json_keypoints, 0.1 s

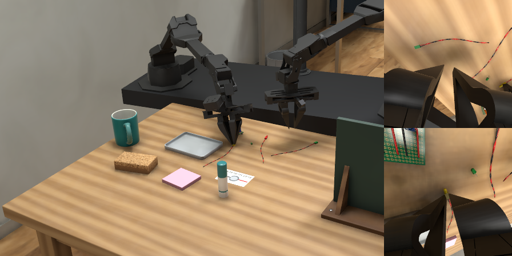R 492 24 17, 32 27 -91, -8 96 26, 5. L 421 183 66, 0 -1 -100, 55 -83 1, 16. Camera 1861 679 791, -78 -45 -43, -47 88 -7
{"right": {"points": [453.5, -9.0, 125.6, 493.0, 11.8, 13.5, 491.0, 36.1, 20.1]}, "left": {"points": [421.2, 184.3, 185.7, 430.9, 168.4, 65.9, 411.2, 198.1, 65.6]}}

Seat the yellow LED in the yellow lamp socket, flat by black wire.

{"right": {"points": [453.9, -8.0, 125.2, 494.6, 6.2, 11.4, 491.3, 44.8, 22.1]}, "left": {"points": [421.5, 183.6, 185.8, 431.0, 168.3, 65.8, 411.2, 198.1, 65.7]}}
